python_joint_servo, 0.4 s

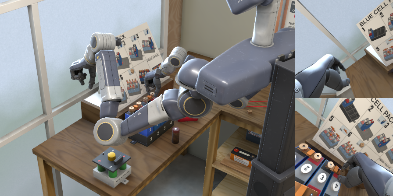R joints 1 41 -35 80 12 -79 18, 582 -11 146, 0 0 -100, 96 29 0, 9, tips 17 29 125, 15 63 127, 7 45 69, -10 42 61, -21 41 56. L joints 45 63 -38 96 33 -105 24, 547 334 324, 0 0 -100, -97 -26 0, 14, tips 15 -26 125, 15 -67 125, 6 -44 74, -10 -40 66, -22 -39 59. Torso joints 632. Base. Camera -666 954 1085, 68 -51 -52, -60 -80 1
right.servo_j([0.018, 0.722, -0.603, 1.397, 0.211, -1.375, 0.318])
right.gripper.move(0.009)
right.move_thumb(0.017, 0.029, 0.125)
right.move_index(0.015, 0.063, 0.127)
right.move_middle(0.007, 0.045, 0.069)
right.move_ring(-0.010, 0.042, 0.061)
right.move_little(-0.021, 0.041, 0.056)
left.servo_j([0.789, 1.098, -0.668, 1.671, 0.580, -1.834, 0.426])
left.gripper.move(0.014)
left.move_thumb(0.015, -0.026, 0.125)
left.move_index(0.015, -0.067, 0.125)
left.move_middle(0.006, -0.044, 0.074)
left.move_ring(-0.010, -0.040, 0.066)
left.move_little(-0.022, -0.039, 0.059)
torso.move(0.632)
base.move(0.000, 0.000, 0.000)

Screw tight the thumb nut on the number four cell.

right.gripper.move(0.008)
right.move_thumb(0.002, 0.031, 0.125)
right.move_index(0.030, 0.060, 0.126)
left.move_thumb(0.016, -0.026, 0.125)
left.move_little(-0.021, -0.039, 0.059)
